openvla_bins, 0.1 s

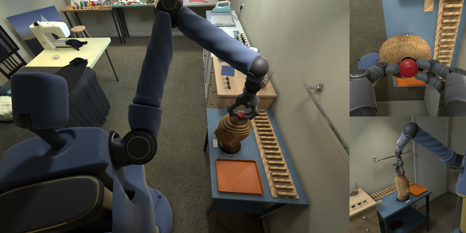R 384 -1 945, 6 63 77, 98 10 -15, 35, tips 0 -30 158, 15 28 160, -15 27 160. Base. Camera 1060, -5 -64 -77

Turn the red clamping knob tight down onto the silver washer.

128 128 128 130 152 157 32 128 128 128 128 128 128 128 128 128 128 128 128
